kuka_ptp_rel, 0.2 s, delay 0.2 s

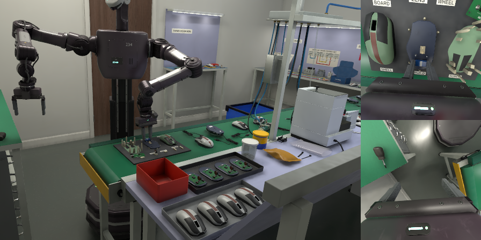R joints -11 104 -4 110 -72 8 112, 373 -456 192, 0 0 -100, 0 100 0, 110. L joints 76 32 -110 110 -70 -25 9, 359 119 36, 5 7 -100, 37 -93 -4, 29. Torso joints 777. Base. Camera 1830 -71 642, -92 23 -32, 23 97 6

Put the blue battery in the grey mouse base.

R: PTP_REL {A1 -0.02, A2 -0.01, A3 0.00, A4 -0.05, A5 0.01, A6 0.01, A7 -0.04}
L: PTP_REL {A1 -0.17, A2 0.86, A3 0.16, A4 -0.34, A5 1.06, A6 0.88, A7 -1.52}
L: GRIP(0.3)
